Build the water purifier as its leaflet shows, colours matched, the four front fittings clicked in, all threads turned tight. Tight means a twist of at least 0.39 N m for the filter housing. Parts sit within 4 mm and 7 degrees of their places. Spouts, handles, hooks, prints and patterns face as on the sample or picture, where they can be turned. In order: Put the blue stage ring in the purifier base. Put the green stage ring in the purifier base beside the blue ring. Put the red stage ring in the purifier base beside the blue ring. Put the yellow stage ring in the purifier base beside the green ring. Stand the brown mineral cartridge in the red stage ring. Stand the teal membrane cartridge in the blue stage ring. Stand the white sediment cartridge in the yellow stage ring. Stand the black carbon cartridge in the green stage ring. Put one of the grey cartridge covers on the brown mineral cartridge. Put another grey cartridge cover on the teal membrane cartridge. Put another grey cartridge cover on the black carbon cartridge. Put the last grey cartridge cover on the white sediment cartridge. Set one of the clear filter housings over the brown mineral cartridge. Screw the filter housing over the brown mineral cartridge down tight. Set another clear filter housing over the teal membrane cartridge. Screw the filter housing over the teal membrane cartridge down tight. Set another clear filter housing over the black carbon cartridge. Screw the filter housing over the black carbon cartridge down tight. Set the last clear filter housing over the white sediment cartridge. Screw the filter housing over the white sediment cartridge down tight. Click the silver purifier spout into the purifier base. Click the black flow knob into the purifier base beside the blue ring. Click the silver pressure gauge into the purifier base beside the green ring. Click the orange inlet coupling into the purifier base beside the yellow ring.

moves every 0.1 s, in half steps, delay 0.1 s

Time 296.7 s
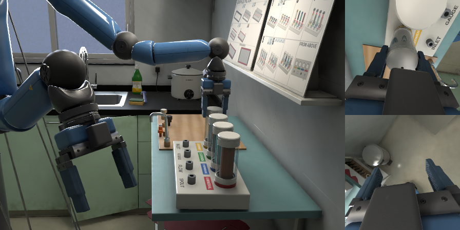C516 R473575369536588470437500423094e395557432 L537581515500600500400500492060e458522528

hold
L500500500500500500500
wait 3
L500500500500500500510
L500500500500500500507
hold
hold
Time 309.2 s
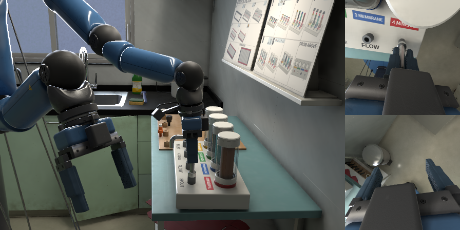C516 R473575369536588470437500423094e395557432 L514593447508600500501499400016e448516494

L502492502
hold
L502492500
hold
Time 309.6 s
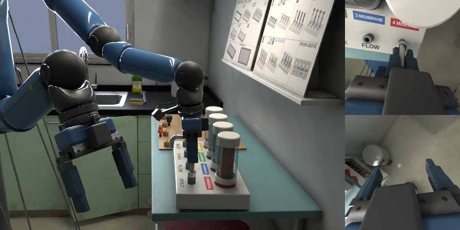C516 R473575368536588470437500423094e395557431 L514593447508600500501500400016e447517495

hold
L500498500
hold
hold
hold
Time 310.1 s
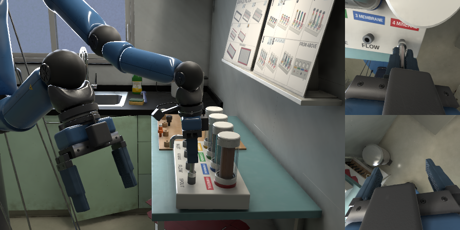C516 R473575369536588470437500423094e395557432 L514593447508600500501500400016e447517494

L500500500500500500500
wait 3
L500500500500500500511
hold
hold
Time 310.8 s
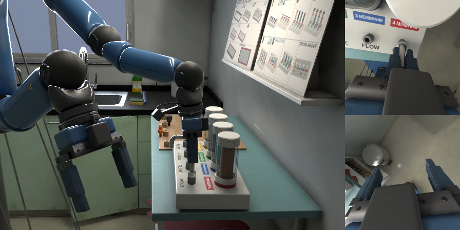C516 R473575369536588470437500423094e395557432 L514593447509600500501500400016e447517494

hold
hold
hold
hold
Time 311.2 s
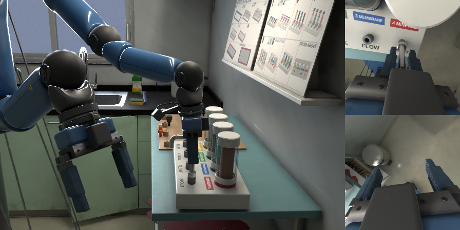C516 R473575369536588470437500423094e395557432 L514593447509600500501500400027e447517494

hold
L500480502
L502458502
L502436500
L500420500
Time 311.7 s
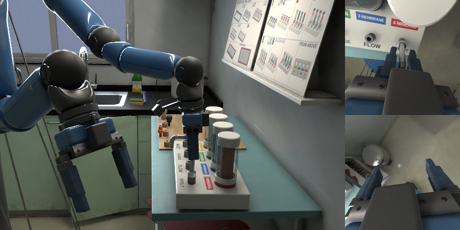C516 R473575369536588470437500423094e395557432 L515588447509600500501500400027e446518495

L498406504
L496404514500500502503
L496438548
L491480584502500502505
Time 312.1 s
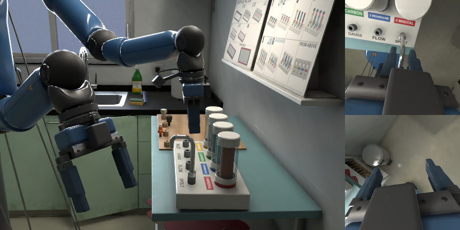C516 R473575369536588470437500423094e395557432 L514569448508600500501500400027e446520496

L488510604
L490522608500498502500
L488528608500498504500
L488526604500500504505
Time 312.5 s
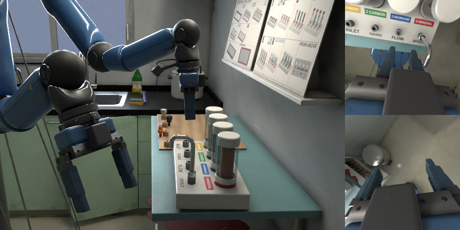C516 R473575369536588470437500423094e395557432 L512568469508600500501500400032e441532508

L488526602
L488526602
L488526604502500502500
L488526604
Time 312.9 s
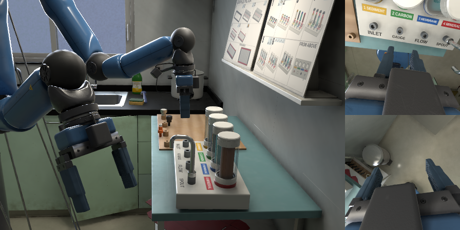C516 R473575369536588470437500423094e395557432 L509574492506600499501499400037e436541521

L488526604
L488526604500498502500
L490524602
L488526602502500502500
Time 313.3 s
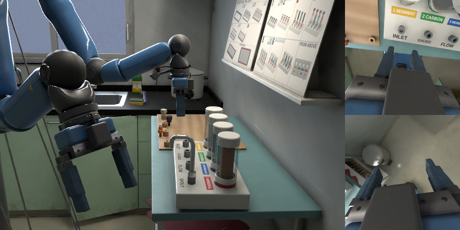C516 R473575369536588470437500423094e395557432 L507580516505600499502499400037e430546531

L488526602502500502500
L490524602500500502500
L488524604
L488526604
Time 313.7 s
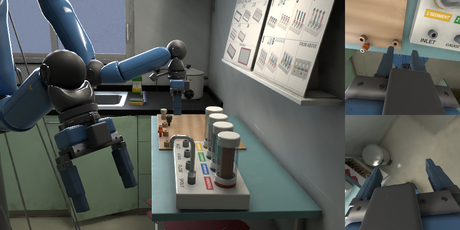C516 R473575369536588470437500423094e395557432 L504586539503600499502499400037e425549540

L488526604502500502500
L488524602
L488524602
L488524604500498502500
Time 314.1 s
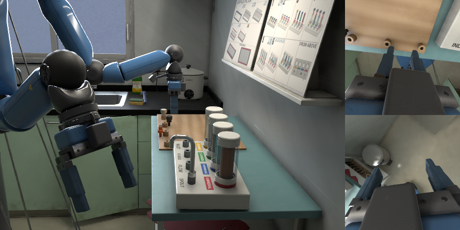C516 R473575369536588470437500423094e395557432 L502591562502600500501500400037e424549547

L488524602
L490524602502500502500
L490524602
L489522596
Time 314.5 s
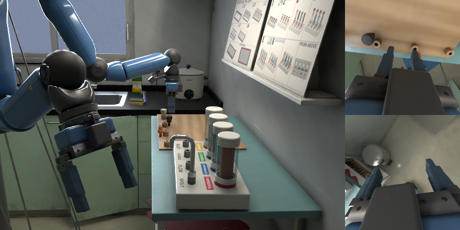C516 R473575369536588470437500423094e395557432 L499597585501600499502499400037e425547555

L491520578
L492516558500500502500
L495516534
L498516514
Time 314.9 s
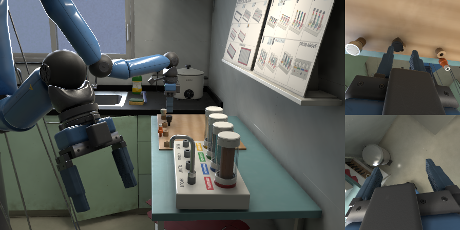C516 R473575369536588470437500423094e395557432 L497602603500600499502499400037e428544563

L500512502
hold
hold
hold
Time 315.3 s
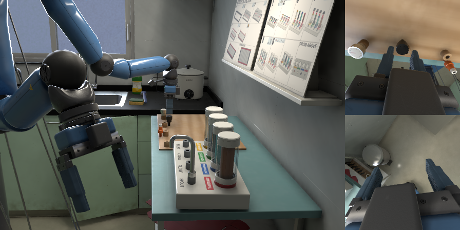C516 R473575369536588470437500423094e395557432 L497604605499600499502499400037e428544564

L498510500
L500520500
L500526500
L500528500
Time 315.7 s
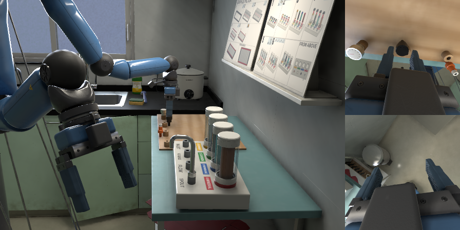C516 R473575369536588470437500423094e395557432 L497607605499600500502500400037e428544564

L500526500
L500522500
L500512500
hold
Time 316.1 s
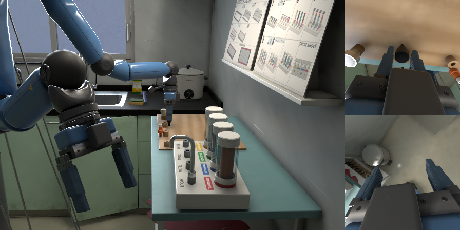C516 R473575369536588470437500423094e395557432 L497613604499600499502499400037e429543565

hold
L498500500500500500484
hold
hold
hold
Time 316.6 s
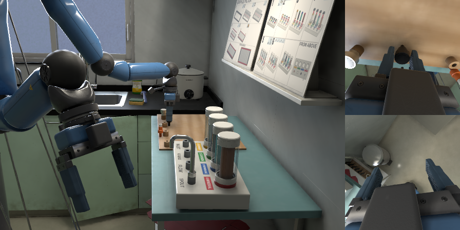C516 R473575369536588470437500423094e395557432 L497613605499600500502500400029e429543565

hold
L500500500500500500492
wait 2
L500484500
L500464498
L502444488500502498500
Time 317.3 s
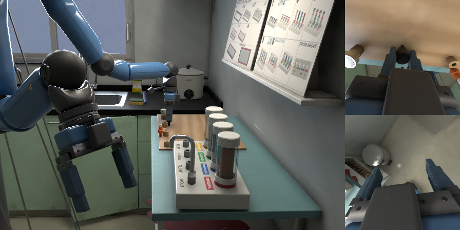C516 R473575369536588470437500423094e395557432 L497612605499600500502500400028e429543565

L503432474500506500500
L506438444500510500500
L511454416500510500500
L512474400500510502500
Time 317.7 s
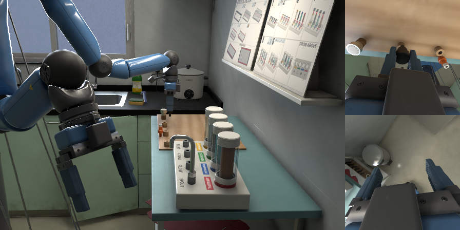C516 R473575369536588470437500423094e395557432 L498599598500600500498500400028e427545561

L514486395498512502500
L512492394498512500500
L512492394500510500500
L512492396500510500500
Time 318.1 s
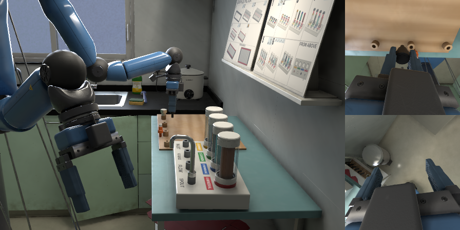C516 R473575369536588470437500423094e395557432 L500594575500600500489500401028e425548552

L512492396498512500500
L512490396498512500500
L514490393498512500500
L514490393498510500500
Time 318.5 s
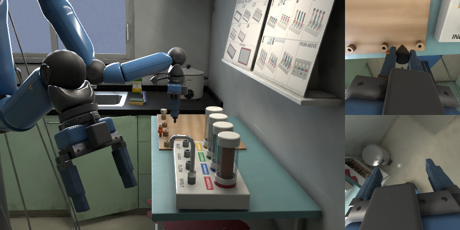C516 R473575369536588470437500423094e395557432 L503592552499600500481500402028e425549544

L512492396500510500500
L512492396500512500500
L514490395498512498500
L514490395498510498500
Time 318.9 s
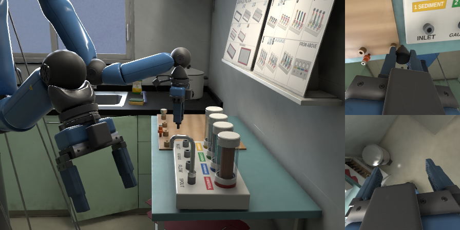C516 R473575369536588470437500423094e395557432 L506591528499600500472500404028e428547536

L512492396500510500500
L512490396500512500500
L512490396498512500500
L512492394498510500500
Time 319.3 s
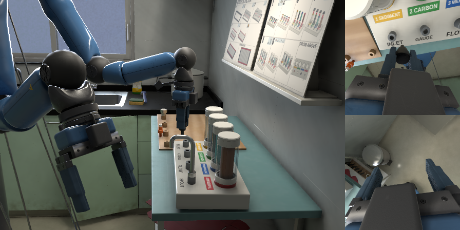C516 R473575369536588470437500423094e395557432 L509589505500600500464500407028e434543526

L512492396498510500500
L512492398500512500500
L513496405500510500500
L509512428498508498500
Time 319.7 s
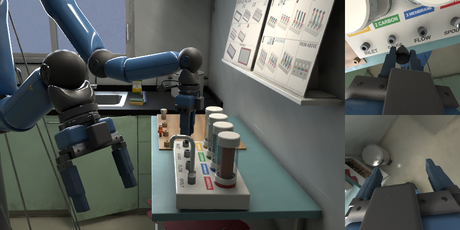C516 R473575369536588470437500423094e395557432 L512587481499600500456500410028e440535515

L504526454498506498500
L501528478
L502522494500502500500
L500514502
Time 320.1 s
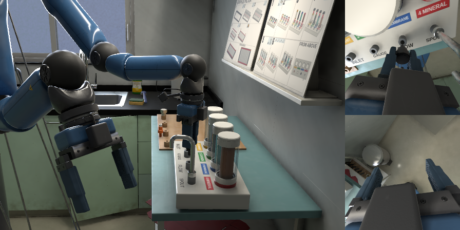C516 R473575368536588470437500423094e395557432 L513592469500600500453500412028e444530508

hold
hold
hold
L500502500
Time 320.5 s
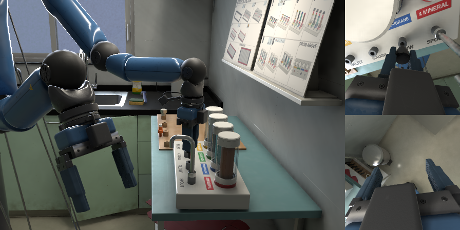C516 R473575369536588470437500423094e395557432 L514593469500600500452500412028e444530508

L500506502500500502500
L500510502
L502510500
L500510500
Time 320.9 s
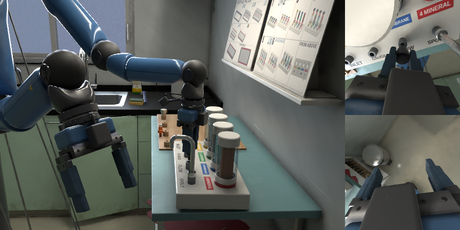C516 R473575369536588470437500423094e395557432 L514595470499600500452500412028e445529508

L500510500
L500510500
L500510500
L500510500
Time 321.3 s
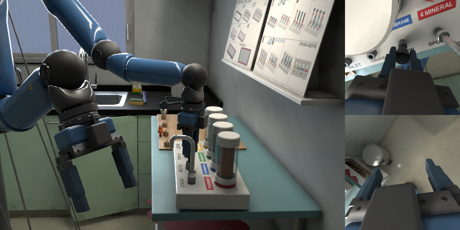C516 R473575369536588470437500423094e395557432 L514597470499600500452499412028e445529508

L500510500
L500510500
L500510500
L500510500
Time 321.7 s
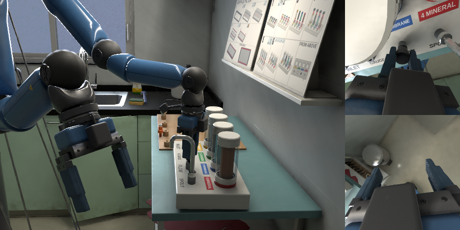C516 R473575369536588470437500423094e395557432 L514600470499600500452500412028e445528508

L498510500
L498510502
L498512502
L496516502
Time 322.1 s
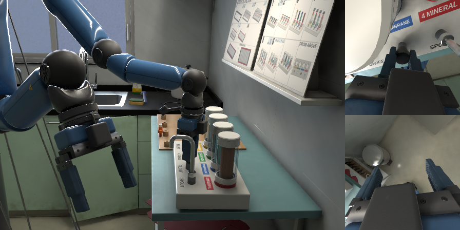C516 R473575369536588470437500423094e395557432 L514601469499600500452499412028e446528508

L494522504
L494526504500500502500
L494530504
L492534504
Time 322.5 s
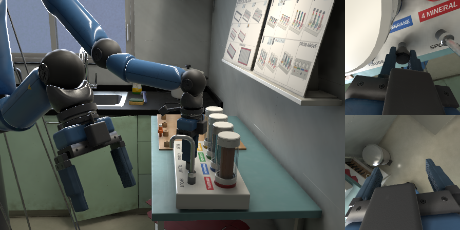C516 R472575369537588470437500423094e395557432 L514602470500600499452499412028e446528508

L492538506
L490544506
L488548506
L506504500500500502500
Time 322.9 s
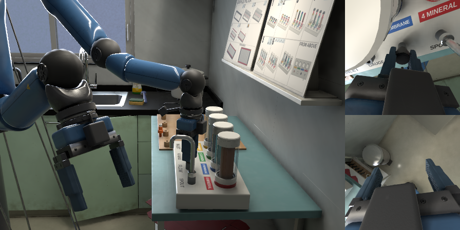C516 R472575369537588470437500423094e395557432 L514602469501600499452500412028e446527508

hold
hold
hold
hold
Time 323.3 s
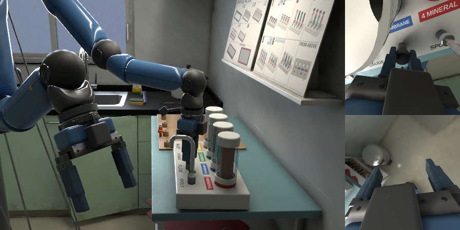C516 R472575369536588470437500423094e395557431 L514602470499600499452499412028e445528508

hold
L506498498
L506494498
R502502500
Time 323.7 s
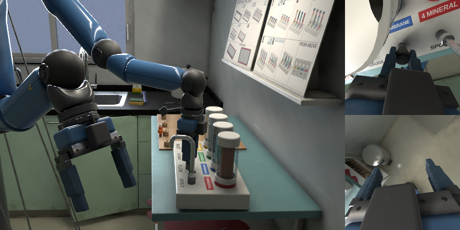C516 R473575369536588470437500423094e395557431 L514602470499600500452499412028e446528508

hold
L508492498
hold
L500500500500500500500
hold
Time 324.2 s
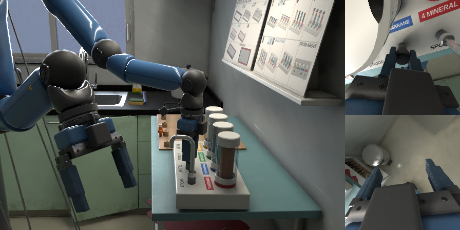C516 R473575369536588470437500423094e395557432 L514602470499600500452499412028e445528508

hold
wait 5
L500500500500500500510
hold
hold
